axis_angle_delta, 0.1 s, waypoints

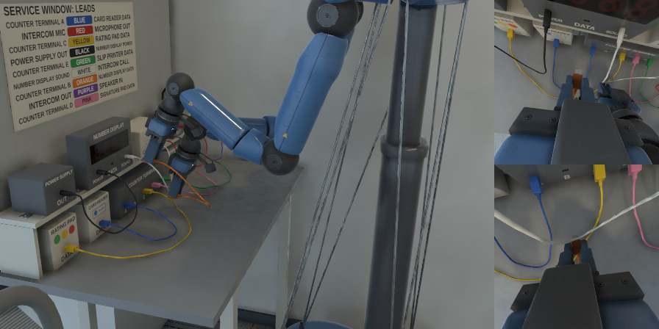R 539 53 79, 33 -2 -94, -5 -100 0, 17. L 561 165 224, 42 -2 -91, -4 -100 0, 17. Base. Camera -14 1393 655, 22 -92 -32, -97 -24 1

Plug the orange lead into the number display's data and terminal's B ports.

right position: 5.1 -0.4 -0.8; rotation: 0.19 -0.96 -0.20 0.7; gripper: 0.0
left position: 4.1 -0.2 -0.7; rotation: 0.19 -0.31 0.93 0.8; gripper: 0.0
base: 0.1 0.0 0.0
